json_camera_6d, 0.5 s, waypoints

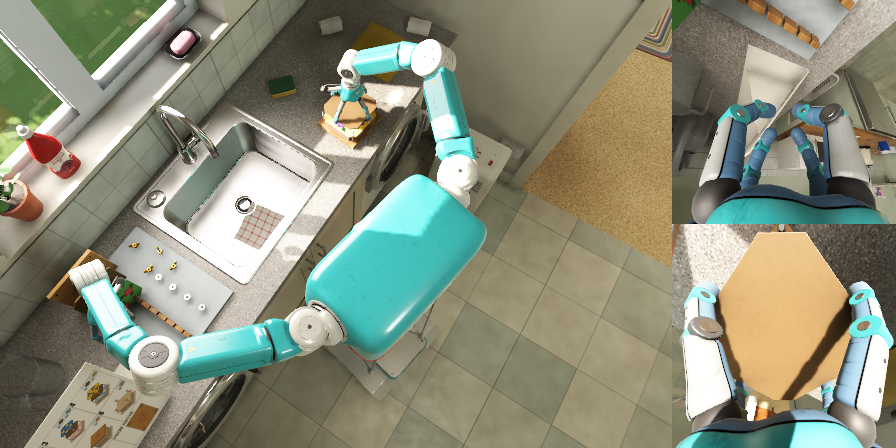R 52 -413 1594, 3 35 94, 64 -73 26, 126, tips 0 -82 118, 81 0 118, 0 79 119, -80 0 119. L -570 288 1179, -2 77 64, 76 -41 51, 29, tips 0 21 123, 21 0 123, 0 -21 123, -21 0 123. Base. Camera 1438, -3 -35 -93
{"right": {"position": [0.052, -0.413, 1.594], "rotation": [-0.768, -0.592, 0.245, 0.640, -0.725, 0.255], "gripper": 0.126, "thumb": [0.000, -0.082, 0.118], "index": [0.081, 0.000, 0.118], "middle": [0.000, 0.079, 0.119], "ring": [-0.080, 0.000, 0.119]}, "left": {"position": [-0.570, 0.288, 1.179], "rotation": [-0.652, -0.491, 0.578, 0.758, -0.405, 0.511], "gripper": 0.029, "thumb": [0.000, 0.021, 0.123], "index": [0.021, 0.000, 0.123], "middle": [0.000, -0.021, 0.123], "ring": [-0.021, 0.000, 0.123]}, "base": [0.000, 0.000, 0.000]}

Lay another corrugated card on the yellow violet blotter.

{"right": {"position": [0.052, -0.397, 1.637], "rotation": [-0.763, -0.598, 0.248, 0.646, -0.720, 0.253], "gripper": 0.126, "thumb": [-0.001, -0.075, 0.121], "index": [0.070, -0.001, 0.123], "middle": [-0.002, 0.067, 0.124], "ring": [-0.066, -0.001, 0.125]}, "left": {"position": [-0.570, 0.288, 1.179], "rotation": [-0.652, -0.491, 0.578, 0.758, -0.405, 0.511], "gripper": 0.029, "thumb": [0.000, 0.021, 0.124], "index": [0.021, 0.000, 0.123], "middle": [0.000, -0.021, 0.123], "ring": [-0.022, 0.000, 0.123]}, "base": [0.000, 0.000, 0.000]}
